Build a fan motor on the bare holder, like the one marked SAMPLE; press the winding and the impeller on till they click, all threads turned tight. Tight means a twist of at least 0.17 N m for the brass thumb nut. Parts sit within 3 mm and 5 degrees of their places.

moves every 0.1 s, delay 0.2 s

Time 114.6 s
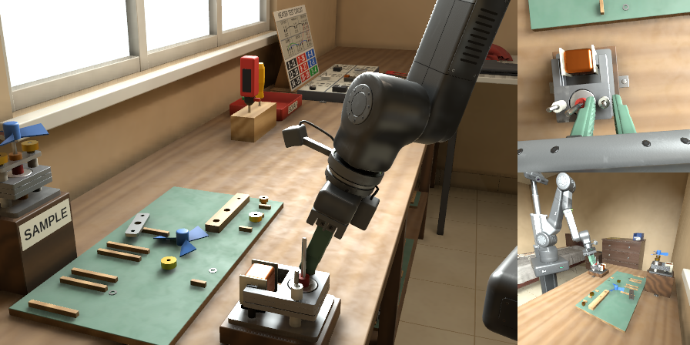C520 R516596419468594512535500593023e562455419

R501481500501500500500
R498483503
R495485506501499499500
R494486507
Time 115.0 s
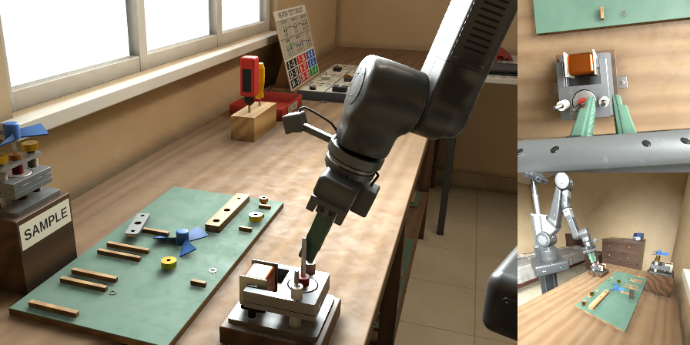C520 R516591420468594512535500593023e568452414

R494486506500499499500
R493485507500499498500
R488487511500499498540
R476491522500498497540
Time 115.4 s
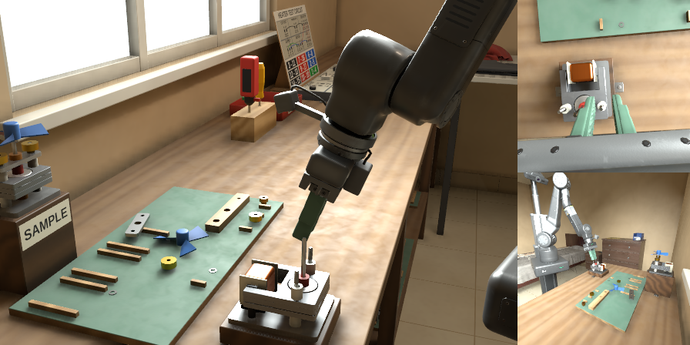C520 R513585422469594512534500594023e575449411

R466497532500496495540
R462502535500496494540
R462505534500496494539
R462507534499495495500
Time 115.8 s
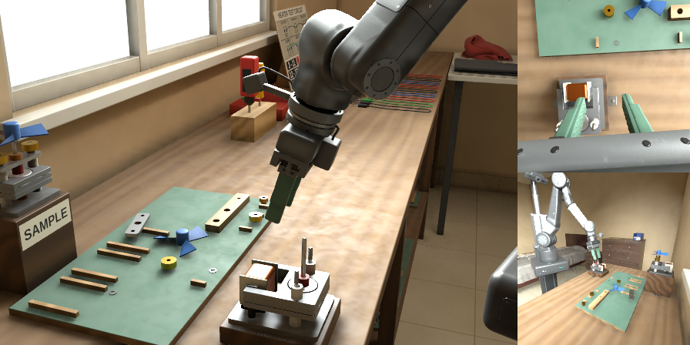C520 R503581431473596510531499595059e572450415

R463510534499495495500
R464511534500496495500
R464512533500496495500
R464513533499496496500
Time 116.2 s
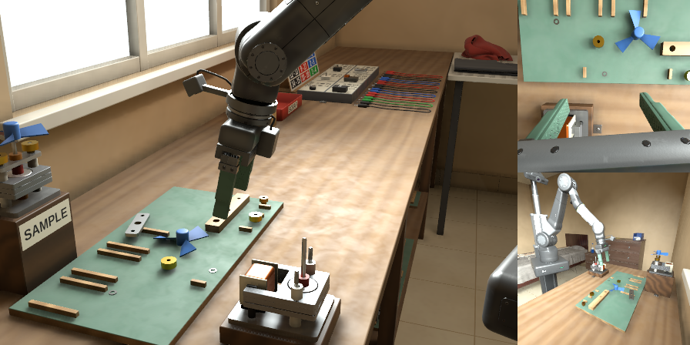C520 R487584446481598506524498597098e557458422

R464514533499496496500
R465514533499496495500
R465515532499496495500
R465516532499496496500
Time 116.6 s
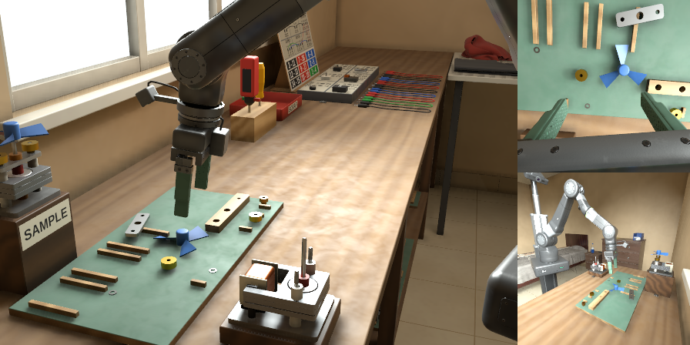C520 R470591460488599504518498598098e541471431

R465518532499497496500
R466519531499497496500
R470519527499497496500
R480515519499498498500
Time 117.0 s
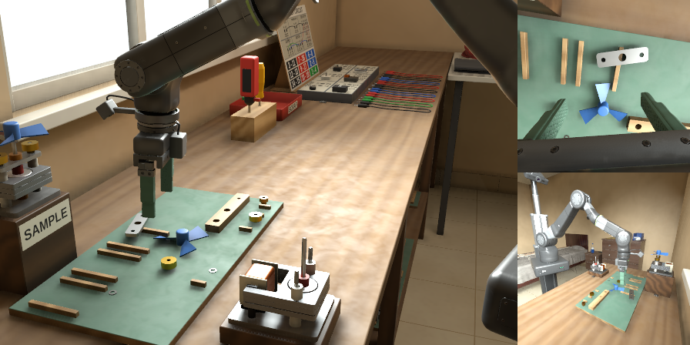C520 R455598475496600501512499599098e528489440

R490509511500499500500
R496503504
hold
R501499500500500500500
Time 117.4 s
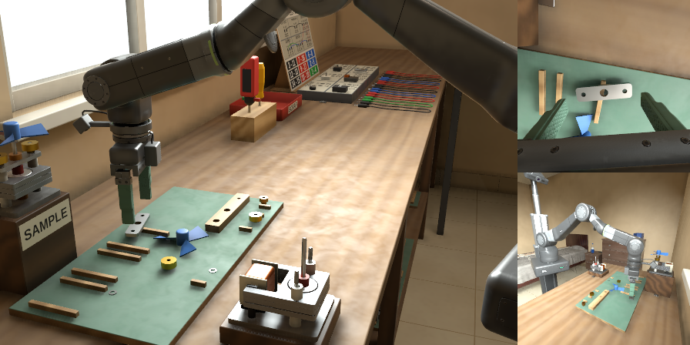C520 R445605484500600500509500600098e520505446

hold
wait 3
R502498499
hold
hold
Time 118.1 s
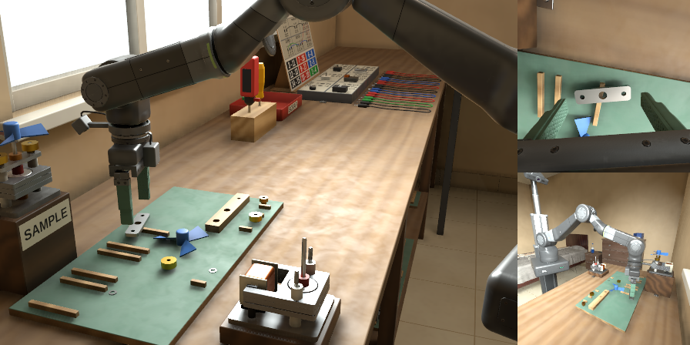C520 R445605484500600500508500600098e519506446

hold
R501511500
R501521500
R501519500
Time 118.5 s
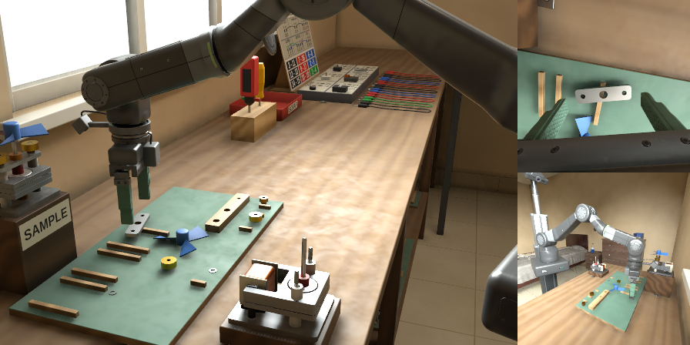C520 R445605484500600500508500600098e519506446

R501509500
R502503499
hold
R501499500
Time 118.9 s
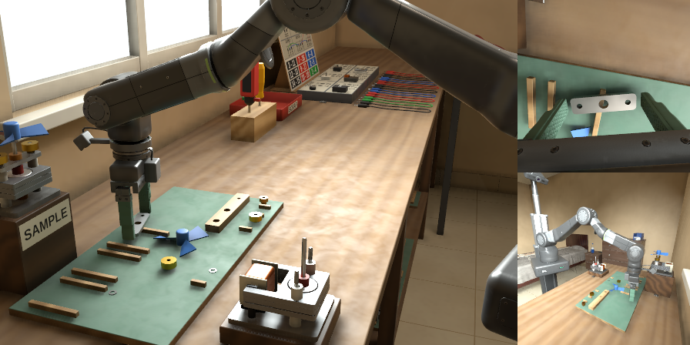C520 R445613484500600500508500600098e518510446

R501499501500500500460
R501499500500500500460
R501499500500500500460
hold
R501499500500500500490
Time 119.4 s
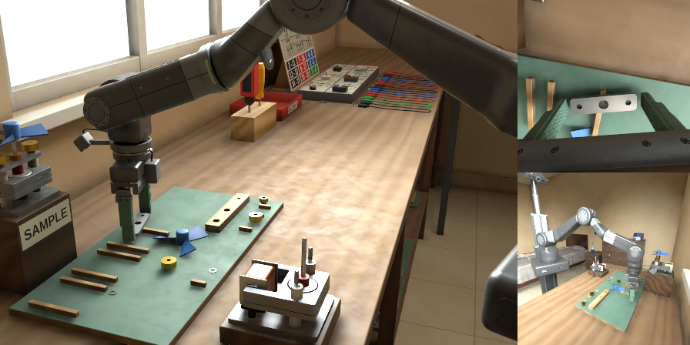C520 R445613483500600500508500600098e518510446

R501499500500500500490
R501499500500500501490
hold
hold
hold
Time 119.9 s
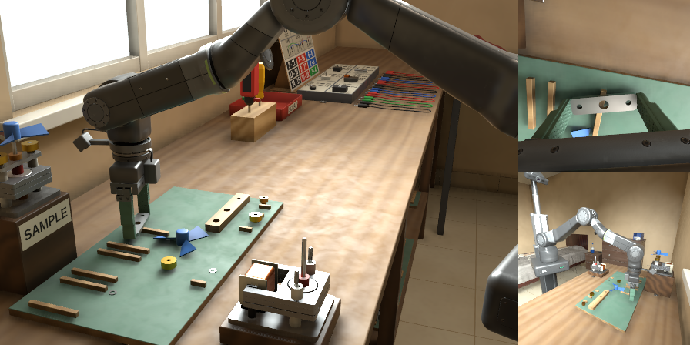C520 R445613483500600500508500600085e518510446

hold
R506489496
R512479489500501500500
R523474478500502500500
R533476468500504499500
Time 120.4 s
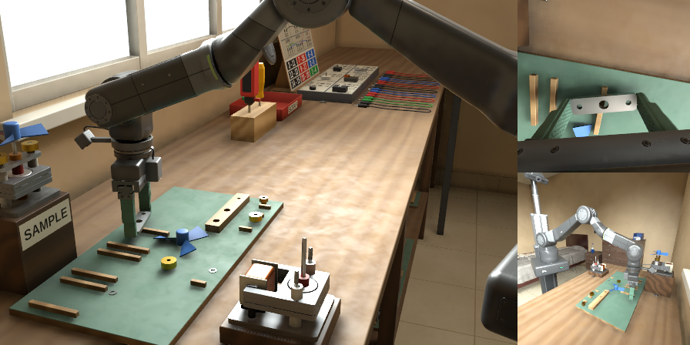C520 R446610482499600500509500600085e518508446

R537477464500504500500
R537479463500504500500
R538480463499504499500
R538480463499504499500
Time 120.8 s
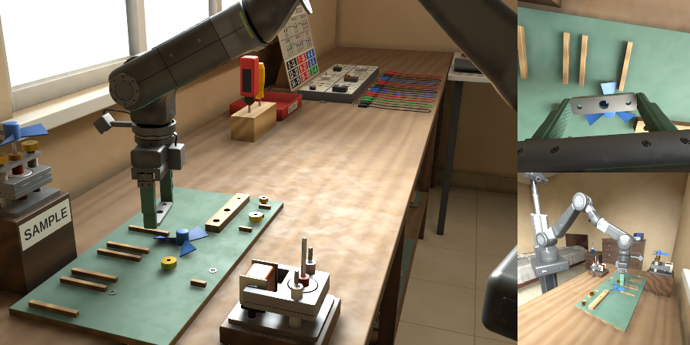C520 R459600468499600501514500599085e527489438

R538480463500504500500
R538481462500505500500
R538482462499505499500
R538482462499504499500
